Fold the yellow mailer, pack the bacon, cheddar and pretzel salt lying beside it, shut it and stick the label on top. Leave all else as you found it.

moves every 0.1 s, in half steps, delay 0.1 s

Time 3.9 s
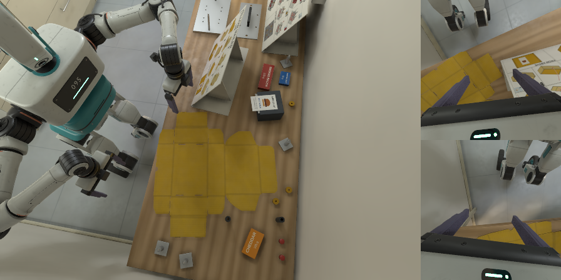C571 R392733291500600500541500591128e331676248 L460718374500600500540500591128e444669445

hold
R500496500 L500496500
R500486500e500486500 L500486500e500486500
R500470500e500470500 L500470500e500470500
R500458500e500460500 L500458500e500460500
R500450500e501456501 L500450500e499456499
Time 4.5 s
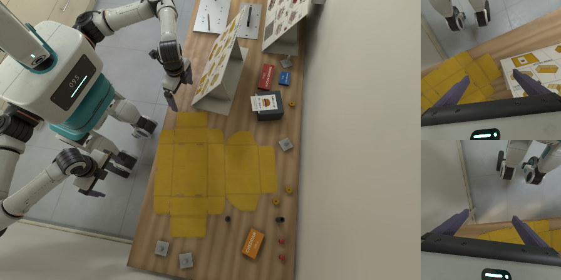C571 R392728291500600500541500591128e331673248 L460714374500600500540500591128e444665445

R500458500e501460501 L500458500e499460499
R500468500e500468500 L500468500e500466500
R500466500e500468500 L500466500e500466500
R500464500e500466500 L500466500e500466500
R500466500e500466500 L500466500e500468500
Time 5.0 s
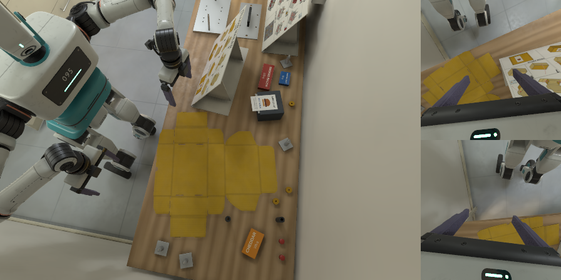C571 R392716291500600500541500591128e331662248 L460702374500600500540500591128e444655445

R500470500e500468500 L500468500e501468499
R500466500e500464500 L500464500e500464500
R500464500e500464500 L500464500e500464500
R500466500e500466500 L500468500e500466500
R500468500e500466500 L500468500e500468500
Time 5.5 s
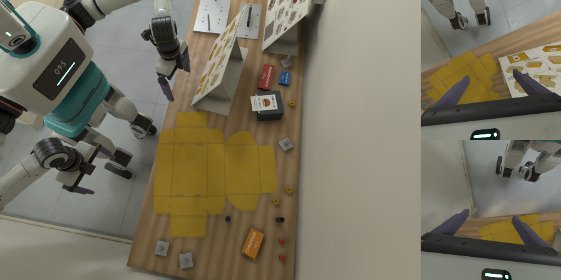C571 R392707291500600500541500591128e331653248 L460693374500600500540500591128e444645445

R500468500e500468500 L500468500e500468500
R500474500e500470500 L500474500e501470501
R500486500e499478499 Le501480501
R500498500 L500498500
hold
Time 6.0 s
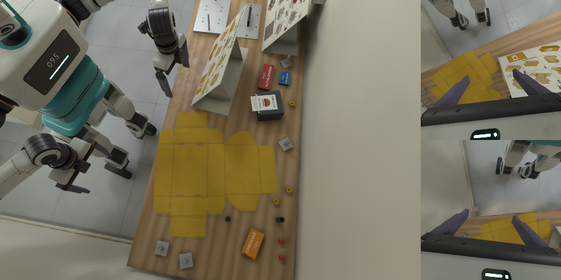C571 R392701291500600500541500591128e331644248 L460687374500600500540500591128e444637445

hold
hold
R522500515510512504460 L480514508501488513460
R548504532521524507460 L457530516504476527460
R570508546528536512460 L443540522506466538460
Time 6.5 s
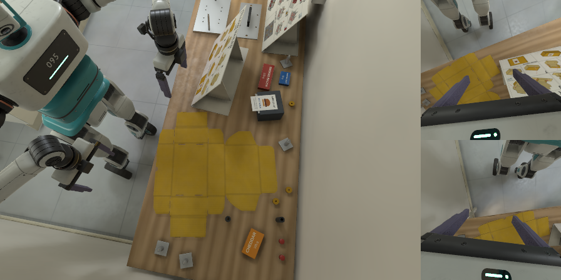C571 R395701293498600505547496588128e333645248 L457689375493600501534502594128e444638446

R581510558532544516500 L432540524511458545460
R592512569538548519500 L422534523515450553481
R601514578542554521500e580522531 L418524518517446555500
R603514584545556523500 L421514510520446556500
R605512585545556526500 L425504500522446554500
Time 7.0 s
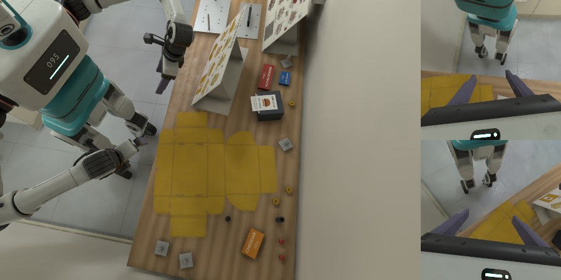C571 R419704312490590542582483555117e354649255 L436698381449586499490495599086e445648451

R606510584546558528460 L434492489523446556500e497528520
R608508582545558529460 L445484481526444556500e495526518
R608506574546558530460 L458480468529444556500e495526515
R609504567548558532460 L470476457529446556500e496524513
R611504554549560533472 L484474446530446554500
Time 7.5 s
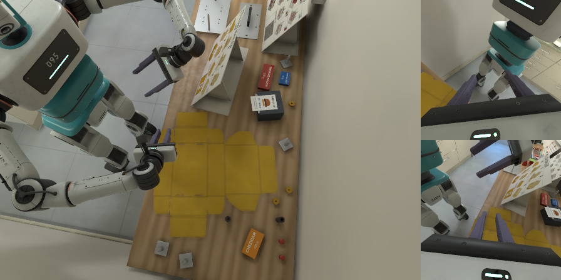C571 R449707333501561579600499500017e373661268 L421695375417552480454456577086e444656456

R614500543549560533500 L495472438533446554500
R613498527549560533500 L510474429533446554500
R613498510548560532500 L524478424533446554500
R613500491548560532500 L537482417534448556500
R611502474548560532500 L548486412534448556500
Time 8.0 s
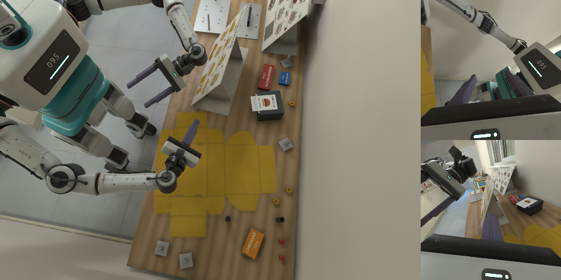C571 R479706341535526590580541457000e381676282 L423688356417519447461414531086e443663457

R605506454549562531500 L558494408534448556500e503508486
R599510435549562531500 L567498405534448556500
R591514415548562529500 L575506405534448556500
R584518400549562528500 L581514408533450557500
R573522385548562526500 L586522411532450556500
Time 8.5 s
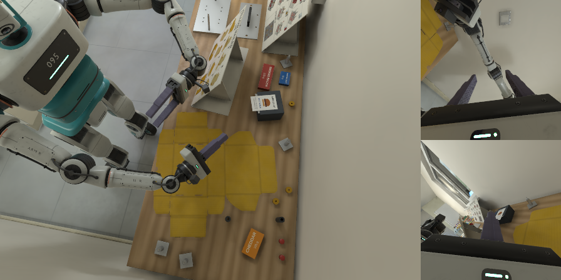C571 R506709325576506565534581453000e383684291 L441687331445503416509401490086e444666452

R560526375548562526500 L586528414532450556500
R546532366546562525500 L585534418530448557500
R532536361546560525500 L585542424529448558500
R517540359546558525500 L579548432526450558500
R502544359545558523500 L575550439525448557500
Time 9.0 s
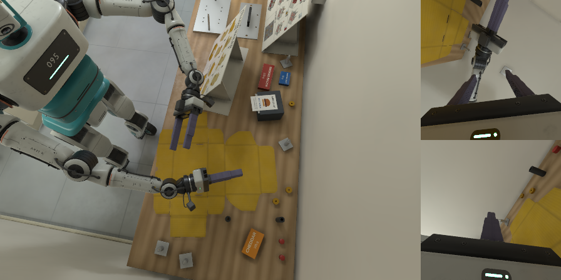C571 R519718290598508518494599488000e383688294 L465697308486510402567428483086e445668442

R488546361545558523500 L567556446526448556500
R474548367548558523500 L560562453525446557500
R461550376548556523500 L549566461523444556500
R451552386548554523500 L536568471523442556500
R442552403549552522500e495488480 L522570482522442554500e490502438
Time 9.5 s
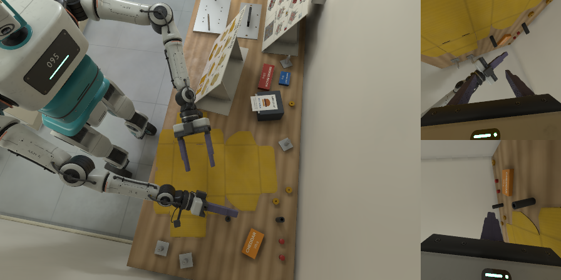C571 R512732255591533475479589540000e381688290 L481714296523535409596477516086e445666427

R435550418551550523500 L507570490523440553500
R427550439552546525500 L490572501523440553500
R426540458552542525500 L473570512523438550500
R423534475552538525500 L457566525525436546500e476508435
R422524494555536525500 L440558536528434543500
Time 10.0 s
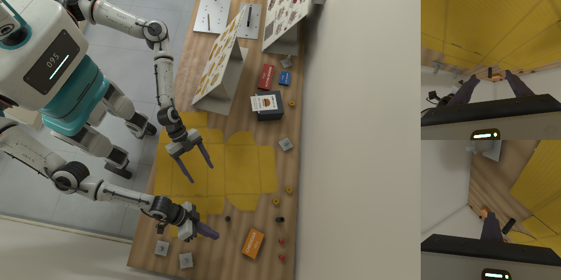C571 R493745237565567464491553584000e379685284 L479734296541569440573514567086e441668410

R419512511556532526500 L421548548532434539500
R423500527553526526500 L410538554533436535500
R440492527541518519500 L426520547526452524500e473492449
R460490522527510513500 L447508534520468514500e479494464
R470490521522506512500 L458504529517476509500e482498473
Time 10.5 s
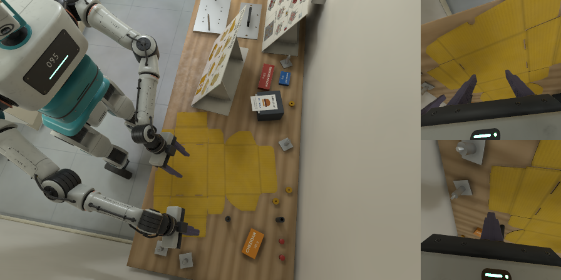C571 R474746241543589487507511599000e375681277 L459744308538591484523508597086e433669394

R476488518520506509500 L459504526514480509500e485500476
R481494510511504506500 L476500515508488506500
R493498504
hold
L501500499500500500500
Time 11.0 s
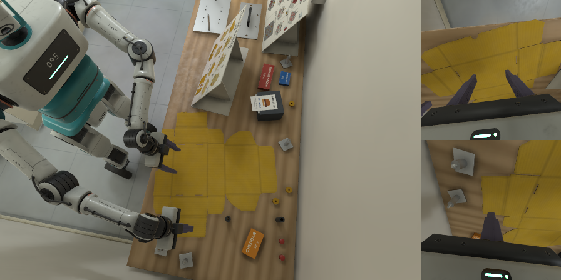C571 R469744245538593496511500599000e374680275 L452744312534594496511500599086e430668389

B501500501
B509500511
B523501526
R507504502 L506504503 B532501537
B530501534
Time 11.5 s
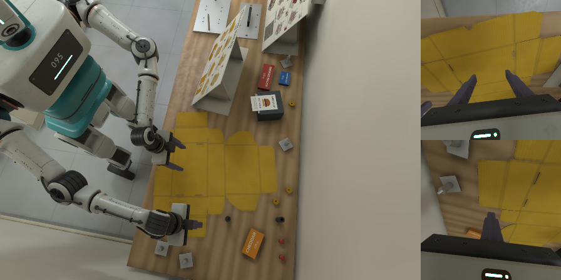C571 R482744250538592498505500600000e382680275 L461744316535594498506500600086e434668391

B517500520
R492494496 L493494498
R492496496
L499498498
hold
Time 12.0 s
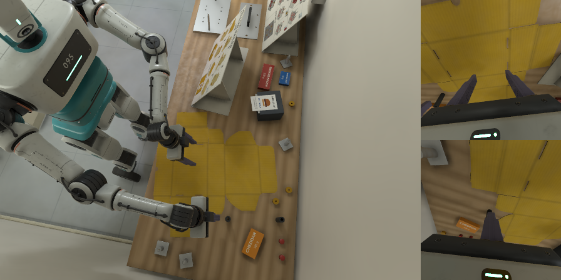C571 R495744255538593500500500600000e398680276 L470744320534594499501500600086e441668395

hold
hold
L499540498
R500506500 L499578496
R499532498 L498576497
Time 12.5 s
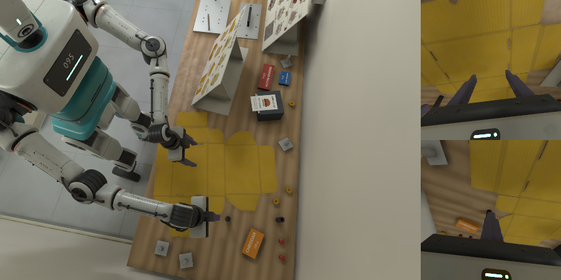C571 R495744255538593500500500600000e397680276 L470750320534594500500500600086e440670394

R499560498 L500552500
R499566498 L500540500
R500558500 L500534500
R500542500 L498528501
R502530503
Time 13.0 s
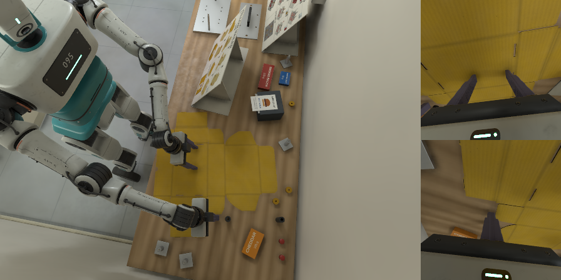C571 R494758255538593500500500600000e400681281 L470760320535594500500500600086e436677391

R504516512
R503508520
R502508516
hold
hold
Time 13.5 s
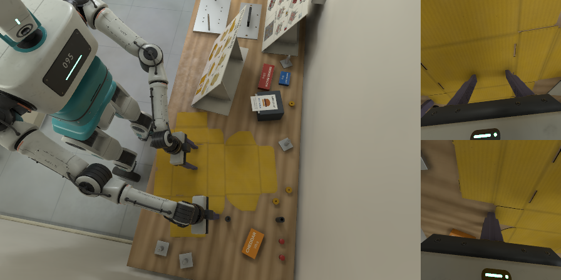C571 R494760256538592498501502600000e399684281 L470760320535594500500500600086e436678391

R503506513
R503502513
R502492516
R502480516
R502476519
R503474523507498502500
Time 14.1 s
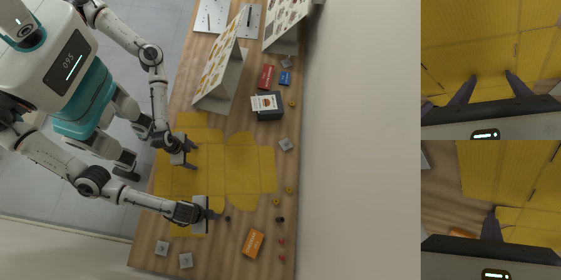C571 R494758256538592498501502600000e398684280 L470760320535594500500500600086e436678392

R504472528514494502500
R503472533521492501500
R503476543527490502500
R505484555530488502500
R503496566
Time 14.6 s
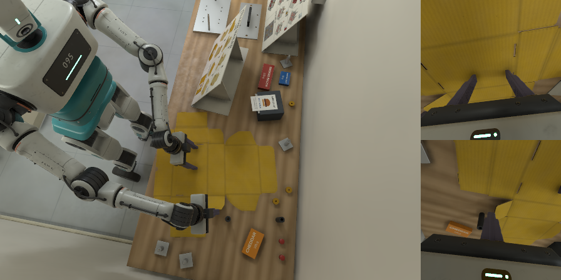C571 R494748261538592510496491599000e398681278 L470760320535594500500500600086e436678391

R502508574504498502500
R501520573494502502500
R502512564492504499500
R501526560494504499500e487528505
R501540553497502500500
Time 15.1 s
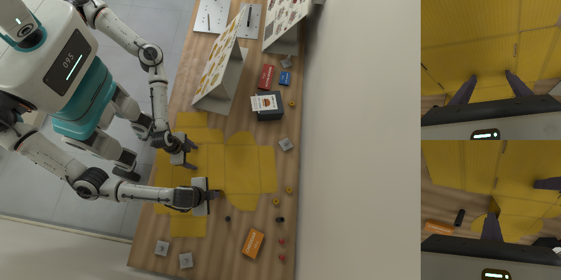C571 R495748279537592513495488599000e395688279 L470760320535594500500500600086e436678391

R502548539
R503550526
R501536512501500502500
R500516500
R503476478
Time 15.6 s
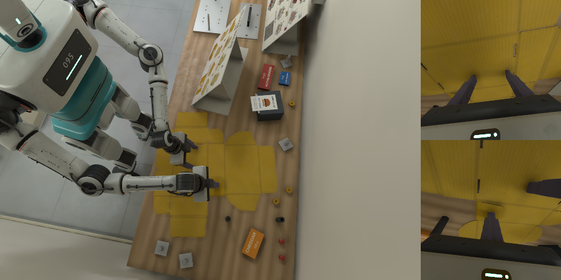C571 R494758289538592511496490599000e394693283 L470760320535594500500500600086e436678391

R502444450
R501444423
R492470409
R474492406497502500500
R454502409493502501500
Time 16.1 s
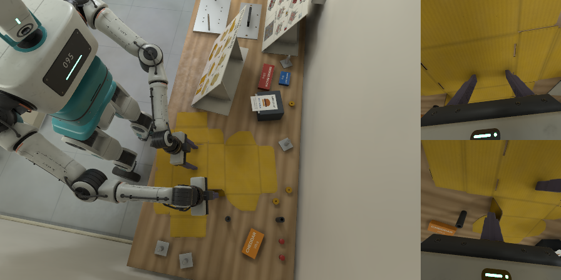C571 R493748274537592511496490599000e394687277 L470760320535594500500500600086e436678391

R439508416493502501500
R433508421494502499500
R429510423496502501500
R429510423494502502500
R429512423494502502500
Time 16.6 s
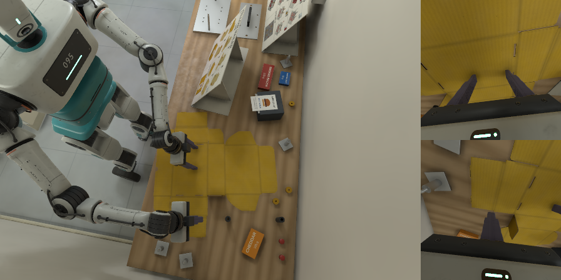C571 R476748251538592505498496600000e378691264 L470760320535594500500500600086e436678391

R432516426496502501500e436496464
R442534436
R455554449498502501500
R475556471
R491544492
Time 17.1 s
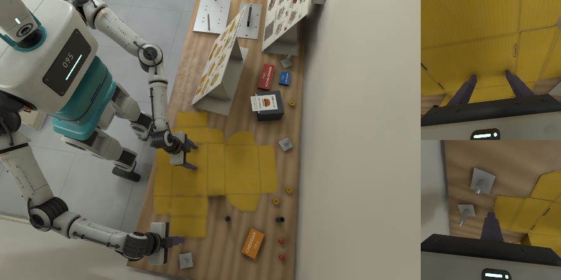C571 R459755233538593500500500600000e362692256 L470760320535594500500500600086e436677391

R500526513
R500512520
R502504516
hold
hold
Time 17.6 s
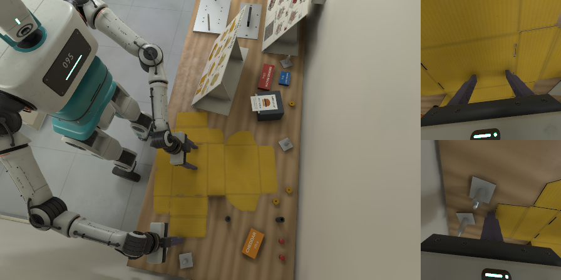C571 R457760233538592498501502600000e360694257 L470760320535594500500500600086e436677392

R502494516
R502484516
R502478519
R503476520
R504474525510496503500
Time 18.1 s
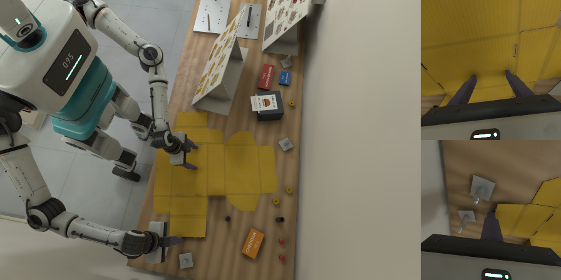C571 R457756234538592498501502600000e360693256 L470760320535594500501500600086e436677392

R504472528514494502500
R503472533521492501500
R504476540528490501500
R505484552534486501500
R504494560534486501500
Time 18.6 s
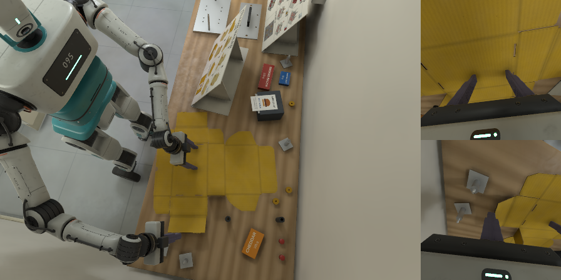C571 R457747239538592511496490599000e361690255 L470760320535594500501500600086e436677391

R503518566525490503500
R504544563514494502500
R503570556504496502500
R502590544497498505500
R509552531495502504500
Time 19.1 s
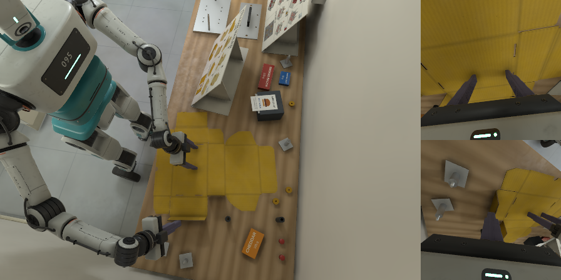C571 R456747251537588529489474596000e362693256 L470760320536593500501500600086e436678391

R504486525493502501500
R503464530494502499500
R503460536493504501500
R502462544493504501500
R502464554493502501500
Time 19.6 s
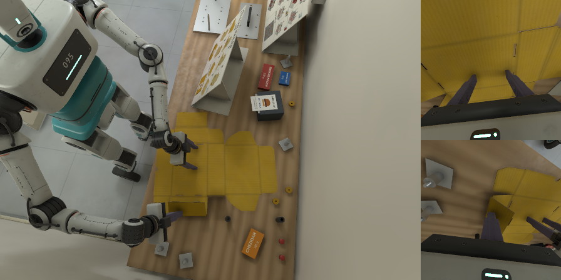C571 R458747260537591521492480598000e359695257 L470760320535594500501500600086e436677391

R503476562491504502500
R498482560490504500500e503500500
R486466531490504500500e494488489
R469452493490504500500
R450468463490504500500
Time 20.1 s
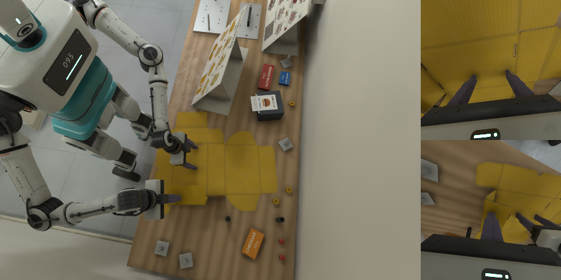C571 R456737273538592510496491599000e359694256 L470760320535594500501500600086e436678391

R437500445491504502500
R436522441494504502500
R444534445494502502500
R464556457
R485576468498500501500
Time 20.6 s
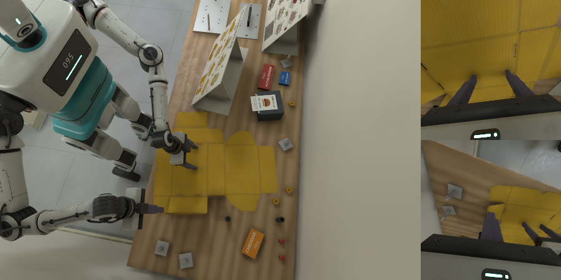C571 R440737260538593501500499600000e341687249 L470760320535594500501500600086e436678391

R498592478
R506594485
R507572492
R502546503
R503522513
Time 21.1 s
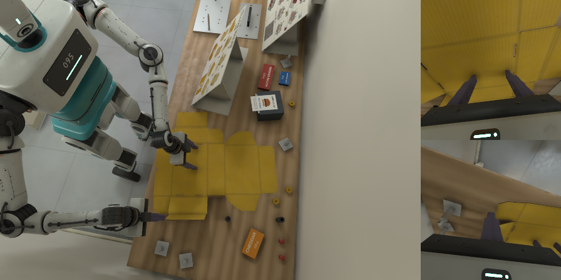C571 R438758255537593501500500600000e338693252 L470760320535594500501500600086e436678392

R503508520
R502504516
R501506514503500500500
hold
R503506513
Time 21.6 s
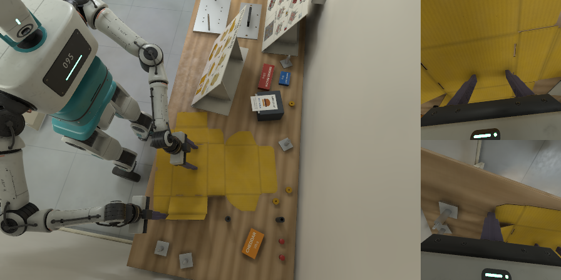C571 R438760256538593498501502600000e338694253 L470760320535594500501500600086e436678392

R503504513
R502494516
R502482516
R502476519
R504474522508498501500
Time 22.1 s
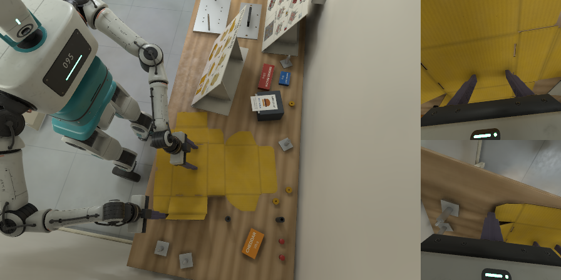C571 R438757257538593498501502600000e338693252 L470760320535594500501500600086e436678392

R504470528514494502500
R505470532521492501500
R503476543527490499500
R504482553528490501500
R503492566518492501500
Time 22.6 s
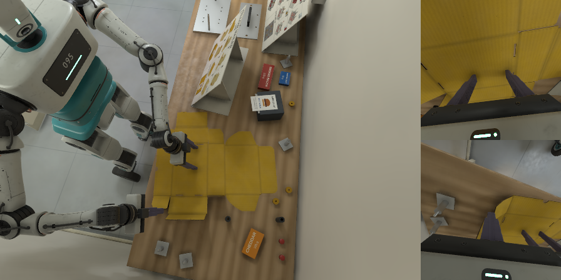C571 R438748262538592512495488599000e338690250 L470760320535594500501500600086e436678392

R504506576507496502500
R503522582498502501500
R507518568492506499500
R501524560493504501500
R501538553496500501500
